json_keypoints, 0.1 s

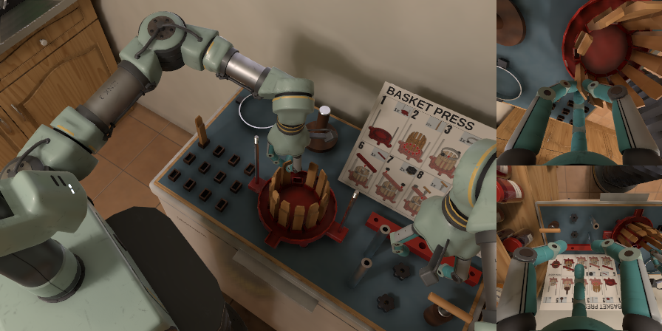R 488 -286 363, 0 0 -100, 23 97 0, 44, tips 0 -30 146, 26 15 146, -26 15 147. L 518 66 170, 0 0 -100, -23 -97 0, 6, tips 0 14 147, 8 -5 147, -8 -5 148. Base. Camera 141 -289 990, 31 42 -85, 78 -63 -3
{"right": {"points": [487.5, -286.3, 482.8, 480.1, -317.4, 362.8, 495.1, -255.1, 362.8], "thumb": [0.0, -30.3, 146.2], "index": [25.8, 14.6, 146.3], "middle": [-26.1, 15.2, 146.8]}, "left": {"points": [517.6, 66.4, 289.8, 514.6, 53.6, 169.8, 520.5, 78.8, 169.8], "thumb": [0.0, 14.0, 147.3], "index": [7.8, -5.1, 147.3], "middle": [-7.9, -5.3, 147.7]}, "base": [0.0, 0.0, 0.000]}

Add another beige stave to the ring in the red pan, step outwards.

{"right": {"points": [487.6, -286.1, 482.8, 480.1, -317.3, 362.8, 495.1, -255.0, 362.8], "thumb": [0.0, -29.5, 145.7], "index": [25.5, 15.4, 146.0], "middle": [-26.3, 14.8, 146.1]}, "left": {"points": [517.7, 66.2, 290.0, 513.8, 49.4, 170.0, 521.7, 82.9, 170.0], "thumb": [0.0, 19.0, 146.3], "index": [11.5, -7.0, 147.4], "middle": [-11.7, -7.1, 147.8]}, "base": [0.0, -0.1, 0.000]}
